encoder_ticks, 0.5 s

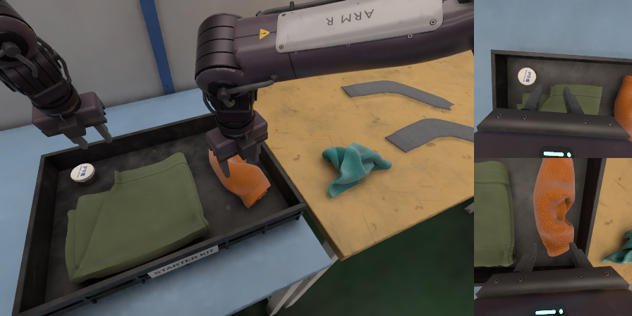R joints 123 8 -114 96 -72 25 -34, 469 -6 118, 10 -7 -99, 50 -86 11, 65. L joints 134 57 -127 104 -77 10 -26, 519 329 144, 24 5 -97, 35 -94 4, 43. Torso joints 637. Base. Head 0 49. Camera 133 2 525, 66 0 -75, 0 -100 0
3448,2135,757,3144,1227,2328,1658,65,3571,2699,598,3236,1174,2165,1749,43,637,0,0,2048,2048,2603

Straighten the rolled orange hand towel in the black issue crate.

3446,2109,742,3190,1244,2272,1672,57,3512,2597,619,3169,1233,2229,1770,43,637,0,0,2048,2049,2603
